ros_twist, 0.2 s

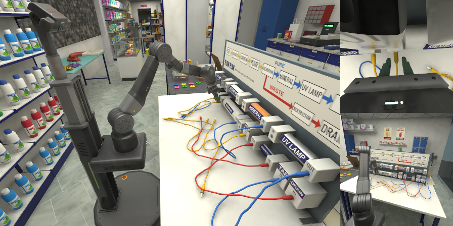R 698 271 96, 37 1 -93, 1 -100 0, 30. Base. Camera 305 -789 635, 4 86 -51, 100 -7 -5

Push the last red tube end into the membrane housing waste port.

twist: {linear: {x: -0.037, y: -0.001, z: 0.090}, angular: {x: 0.00, y: 0.00, z: 0.00}}
gripper: {position: 0.030}
cmd_vel: {linear: {x: 0.000, y: 0.000}, angular: {z: 0.00}}
